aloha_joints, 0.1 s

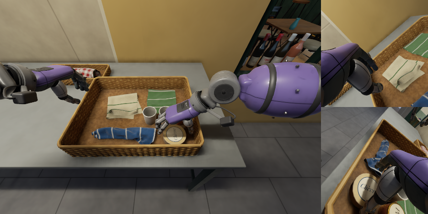R joints 115 50 -100 119 96 -45 -26, 408 -53 73, 1 0 -100, 2 100 0, 96, tips 15 -11 123, 21 104 125, 4 104 125, -13 104 122. L joints 99 87 -68 136 55 -53 48, 473 261 193, 24 -5 -97, -95 20 -24, 34, tips 15 -23 124, 21 -71 126, 4 -71 126, -12 -72 122. Torso joints 389. Base. Head 0 49. Camera 178 0 466, 66 0 -75, 0 -100 0
[1.735, 1.518, -1.188, 2.366, 0.965, -0.922, 0.835, 0.35, 0.015, -0.023, 0.124, 0.021, -0.071, 0.126, 0.004, -0.071, 0.126, -0.012, -0.072, 0.122, 1.999, 0.870, -1.751, 2.071, 1.671, -0.782, -0.459, 1.00, 0.015, -0.011, 0.123, 0.021, 0.104, 0.125, 0.004, 0.104, 0.125, -0.013, 0.104, 0.122, 0.389, 0.000, 0.000, 0.000, 0.001, 0.850]

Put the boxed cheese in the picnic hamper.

[1.732, 1.518, -1.191, 2.366, 0.962, -0.920, 0.836, 0.35, 0.015, -0.023, 0.125, 0.021, -0.071, 0.126, 0.004, -0.071, 0.126, -0.012, -0.072, 0.122, 2.061, 0.879, -1.734, 2.091, 1.729, -0.821, -0.445, 1.00, 0.015, -0.011, 0.123, 0.021, 0.105, 0.124, 0.004, 0.104, 0.125, -0.013, 0.104, 0.122, 0.390, 0.000, 0.000, 0.000, 0.002, 0.849]
